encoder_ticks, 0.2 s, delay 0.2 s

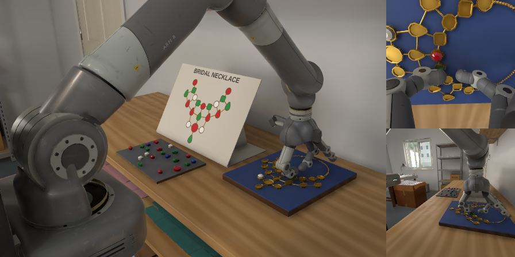R joints 0 47 -4 86 -9 51 -14, 701 -28 832, 7 0 -100, 99 -8 7, 14, tips 0 -19 155, 30 124 157, 0 18 160, -30 124 157. Torso joints 725. Camera -102 -517 1324, 60 71 -36, 76 -65 -3
2049,2585,2008,3023,1942,2624,1888,14,0,-19,155,30,124,157,0,18,160,-30,124,157,725

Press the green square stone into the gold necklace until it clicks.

2048,2578,2007,3028,1943,2623,1892,19,0,-23,163,30,125,157,0,18,160,-30,125,156,725
